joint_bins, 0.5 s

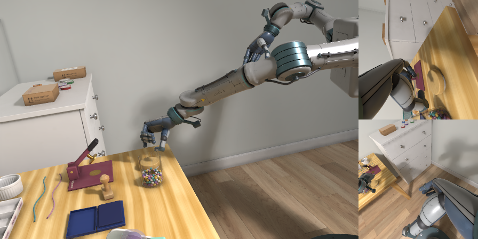R joints 154 69 50 141 75 72 -75, 421 -88 281, 9 71 -70, 77 -50 -40, 93, tips 15 -10 122, 21 103 119, 4 105 123, -13 105 119, -28 101 98. L joints 95 26 54 55 39 39 -163, 792 279 68, 34 61 -72, -89 46 -3, 20, tips 17 -21 105, 17 -75 105, 7 -36 87, -9 -31 78, -19 -32 70. Torso joints 734. Camera 458 1170 493, 22 -92 -33, -97 -20 -11

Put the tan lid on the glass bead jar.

128 128 128 128 128 128 128 255 128 128 128 128 128 128 128 128 128 128 128 128 128 128 128 127 123 119 122 137 119 124 53 128 128 128 128 128 128 128 128 128 128 128 128 128 128 128 128
